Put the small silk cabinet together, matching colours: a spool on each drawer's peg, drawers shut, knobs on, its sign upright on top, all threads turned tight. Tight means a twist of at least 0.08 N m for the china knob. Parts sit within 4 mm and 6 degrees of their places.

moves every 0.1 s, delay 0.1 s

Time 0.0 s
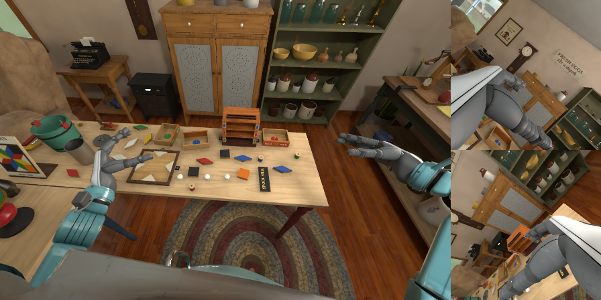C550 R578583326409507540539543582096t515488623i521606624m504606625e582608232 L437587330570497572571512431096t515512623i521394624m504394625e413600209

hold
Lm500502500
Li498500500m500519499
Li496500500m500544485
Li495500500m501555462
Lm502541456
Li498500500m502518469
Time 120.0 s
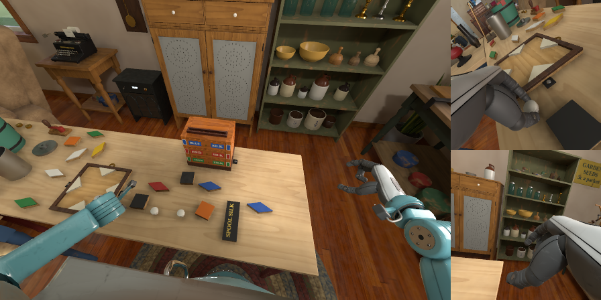C550 R591611320466574557548462579041t515508624i515585625m506543574e588604203 L399655313505598520597500476012t515473624i515437625m507457566e383588239

L512468511500510504500m500499498
L522466520501518507500
L530469527501524510500
L534474531501527512500m500499498
L536477533501528512500
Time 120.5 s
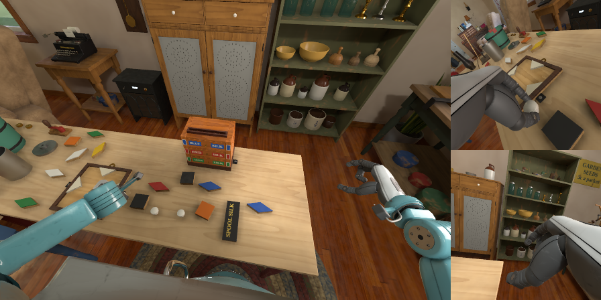C550 R591612320466574557548462579041t515508624i515585625m506543574e588604203 L409639322498598520586512450012t515473624i515437625m507456564e382586248

L537477532500529512500
L536477530501529512500e505499528
L534478528501528513500e505497527
L531478525501527514500
L530478523502527515500
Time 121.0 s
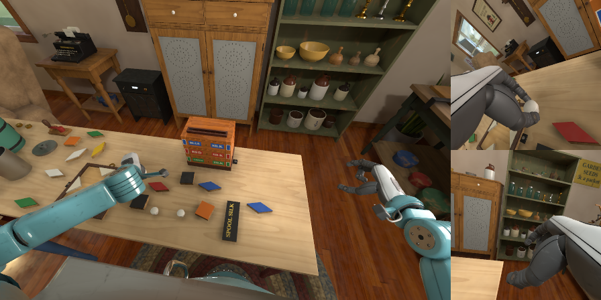C550 R591611320466574557548462579041t515508624i515585625m506543574e588604203 L427627338487596525545528415012t515473624i515437625m507455562e386586263

L529480520503527516500
L527481517503526517500
L525481513503525518500
L523482510504524519500
L521485507505523520500
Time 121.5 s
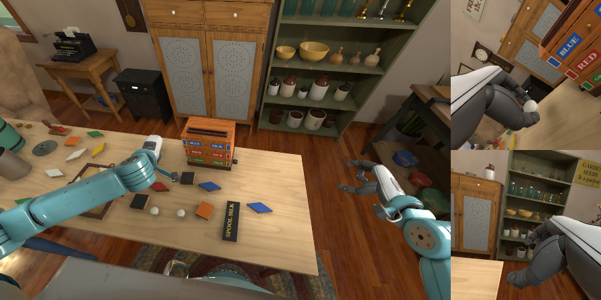C550 R591611320466574557548462579041t515508624i515585625m506543574e588604203 L441616348472588539491539408012t515473624i515437625m507455562e387584271

L519487504505523520500
L519492502506523520500e496490507
L519498500507523520500e496491505
L519506498507523520500
L519512497507522520500
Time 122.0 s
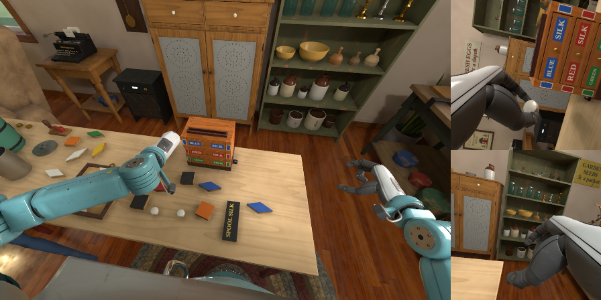C550 R591612320466574557548462579041t515508624i515585625m506543574e588604203 L451612350464569562441535427012t515473624i515437625m507455562e386580275

L520518496508522519500
L521523494508523519500
L521529492509523519500
L521533492509523519500
L520537491509523518500
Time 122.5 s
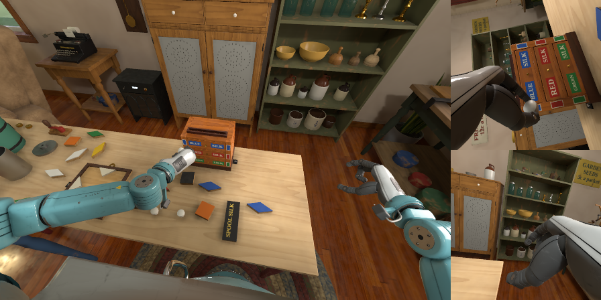C550 R591612320466574557548462579041t515508624i515585625m506543574e588604203 L462623348473546585408516463012t515473624i515437625m507455562e388583274

L520539490509523518500e509509502
L520541490509523519500e511509503
L521540492509523518500e514511504
L519537497508521517500e516511506
L517531503507518514500e517509508
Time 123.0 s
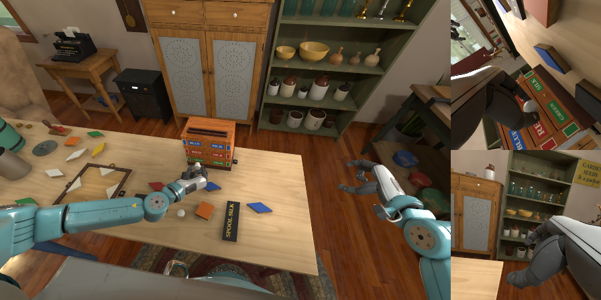C550 R591611320466574557548462579041t515508624i515585625m506543574e588604203 L474642344500525597401486504012t515473624i515437625m507455562e394588275

L512518513505511509500e515506510
L507507518
L503501514500501501500
hold
hold
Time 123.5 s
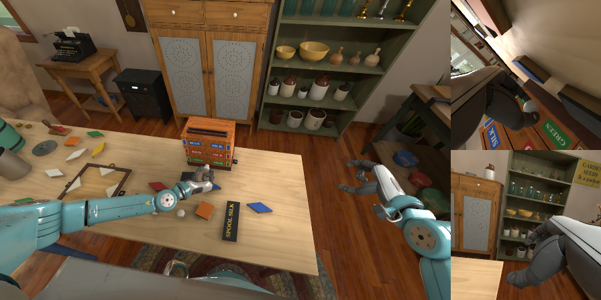C550 R591611320466574557548462579041t515508624i515585625m506543574e588604203 L479649350511520597405474516012t515473624i515437625m507455562e399590278

hold
hold
hold
L500500503
L501500505
L501499506
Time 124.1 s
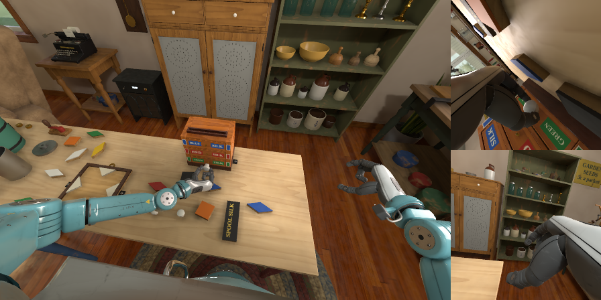C550 R591611320466574557548462579041t515508624i515585625m506543574e588604203 L479649351511520597405474516012t515473624i515437625m507455562e400590279

L501499506
L501500506
L501500506
L501500506t500490498i502511497
L501500506
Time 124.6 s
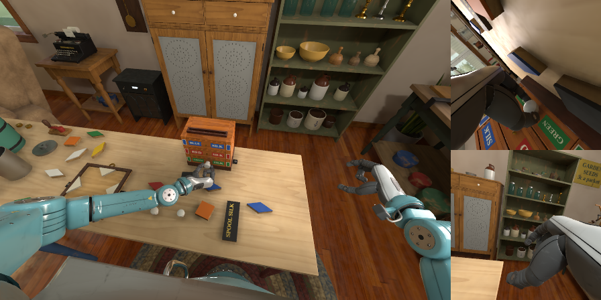C550 R591611320466574557548462579041t515508624i515585625m506543574e588604203 L480649354511520597405474516012t515473624i516437625m507455562e401590280

L501500505
L500500500
hold
hold
hold
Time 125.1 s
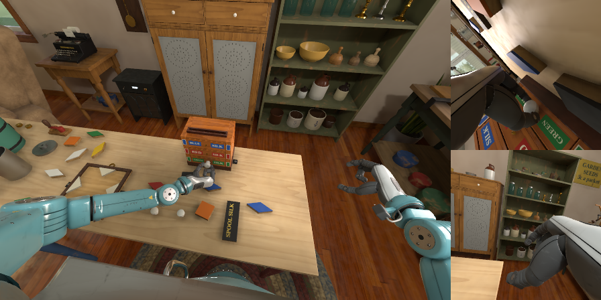C550 R591611320466574557548462579041t515508624i515585625m506543574e588604203 L480649354511520597405474516013t515474624i516437625m507455562e402590280

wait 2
L499500500t500494499i500506499
Lt500499500i500501500
Lt500501500i500499500
L500500501t500502500
Lt500502500i500498500
Lt500503500i500498500
Lt500502500
Lt500499500i500498500m500500501
Li500497500m500501505
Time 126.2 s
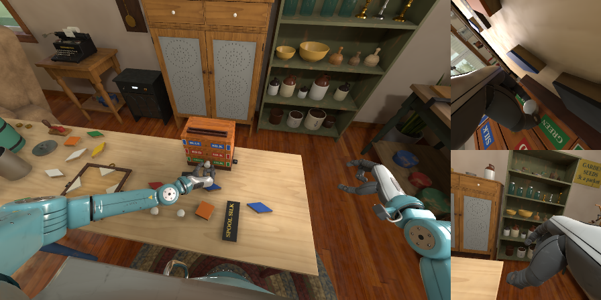C550 R591611320466574557548462579041t515508624i515585625m506543574e588604203 L480649354511520597405474516018t515477624i516434626m507455562e401590280

Lm500502508
Lm500501508
Lm500500506
L499498500m500500502
L496492500m499500502
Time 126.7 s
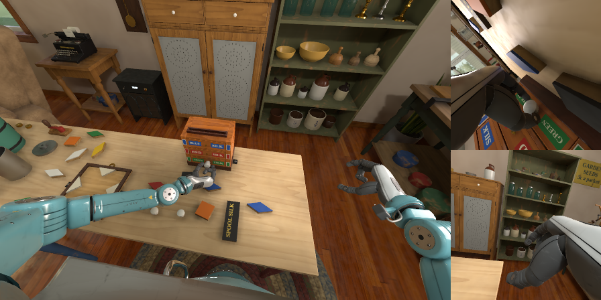C550 R591611320466574557548462579041t515508624i515585625m506543574e588604203 L480648354511520597405474516017t515476624i516431626m507456572e401590280

L494491500m499500502
L495499500m500500502
L495507501i499501499
L493511502
L490510502
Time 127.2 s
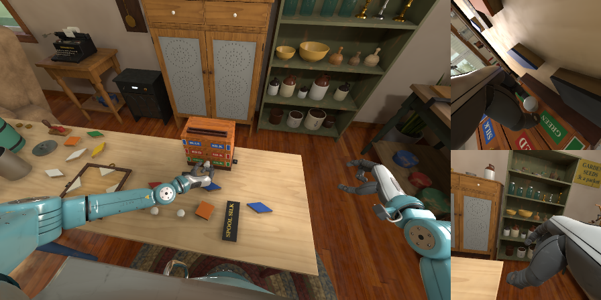C550 R591611320466574557548462579041t515508624i515585625m506543574e588604203 L477649355511520597405474516019t515476624i514427626m506457574e400590279

L488507502i501504499
L486502503i501506499
L486496504i501508499
L488491503
L493486503i500507500
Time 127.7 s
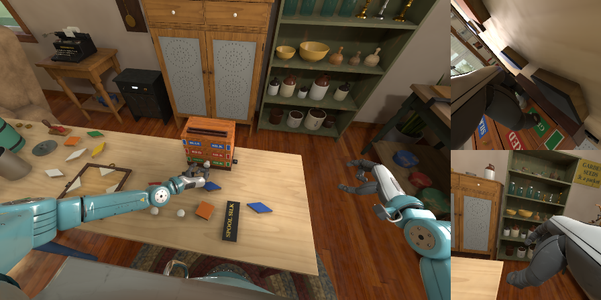C550 R591611320466574557548462579041t515508624i515585625m506543574e588604203 L471650355511521597405473516017t515476624i516431625m507457574e397588278

L500484501i499504500
L505486500i499500500
L510490499i499497500
L513494498i499495501
L514499497i498493501
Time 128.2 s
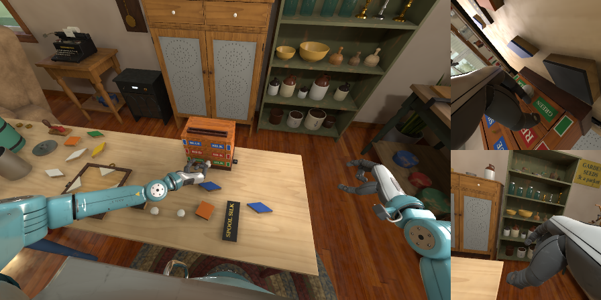C550 R591611320466574557548462579041t515508624i515585625m506543574e588604203 L473643356511520597405474516013t515475624i516438624m507457574e395586279

L514505497i498491502
L513510498i498490502
L507515498i499490502
L501518499i499493501
L495516501i500498500
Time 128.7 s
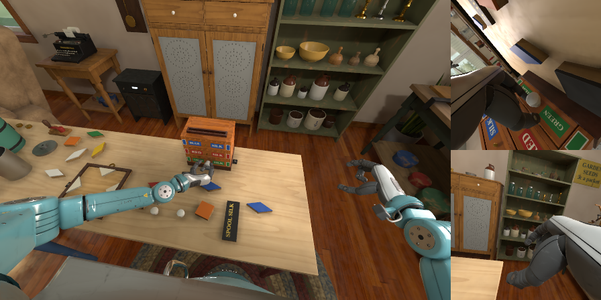C550 R591611320466574557548462579041t515508624i515585625m506543574e588604203 L477647355511520597405474516019t515475624i514426626m507457574e399590279

L492511501500500500500i501501499
L489507501i501503499
L487502502i501505499
L487496503i501507499
L489491503i501508499
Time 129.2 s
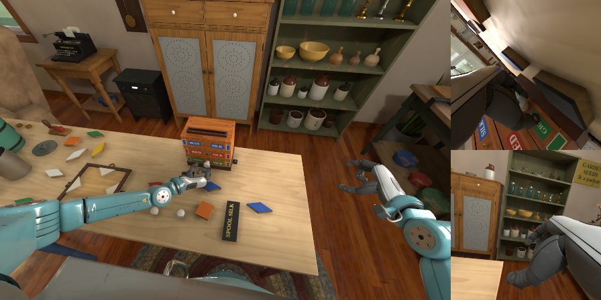C550 R591611320466574557548462579041t515508624i515585625m506543574e588604203 L472650355511521597405474516020t515476624i515424626m507457574e398589278

L493487503i500509499
L499484501i499508499
L506483500
L511489498i498500500
L513494498i498497501
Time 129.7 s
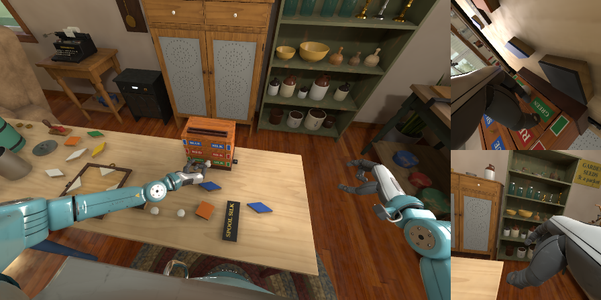C550 R591611320466574557548462579041t515508624i515585625m506543574e588604203 L471644356511520597405474516013t515476624i516438624m507457574e395587278

L514499498i498494502
L514505497i499493501
L513510497i499492501
L507515497i499493501
L501518498i499493501
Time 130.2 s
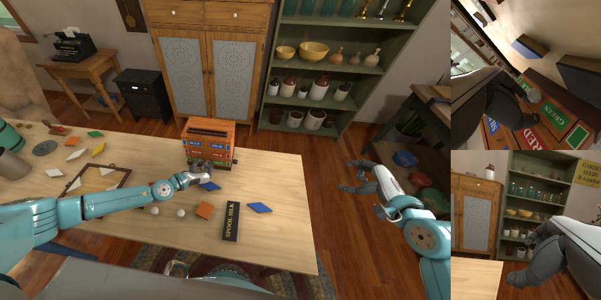C550 R591611320466574557548462579041t515508624i515585625m506543574e588604203 L477645355511519597405475516018t515475624i514429626m507457574e399590279

L495517501
L492513501i501501500e503505494
L489510501i501503500e499502496
L489506501i501505500e497499499
Li501506499
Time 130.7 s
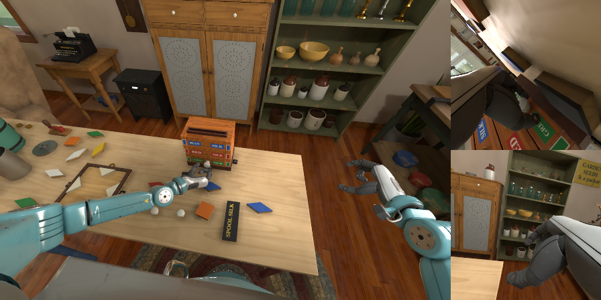C550 R591611320466574557548462579041t515508624i515585625m506543574e588604203 L474651355511520597405474516019t515476624i515426626m507457574e400592277

Li501506499
hold
Li500503500
hold
L501501500
L513502497
L528503495i499501499
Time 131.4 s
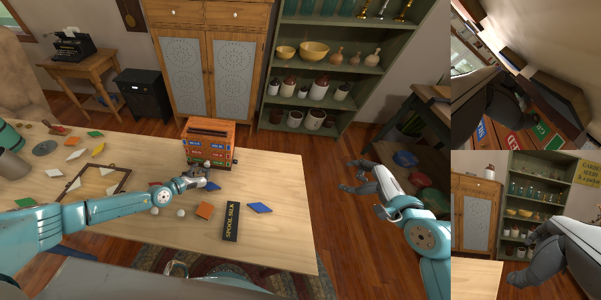C550 R591611320466574557548462579041t515508624i515585625m506543574e588604203 L474652356511520597405474516017t515476624i516432626m507457574e401592276

L526499495
L512493497i500499500
L504488499i500498501
L504487500
L508487499t496496499i500499500
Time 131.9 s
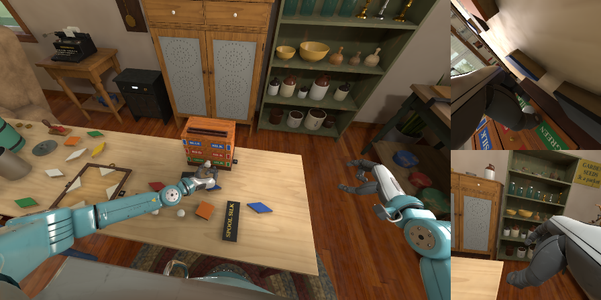C550 R591611320466574557548462579041t515508624i515585625m506543574e589604203 L482649354511520597405474516020t518479625i515431626m507457574e404594276

L511489498t496494499
L497492500t496492499
L477495504t498492499
L475501504t500497500
L489507502t501501500
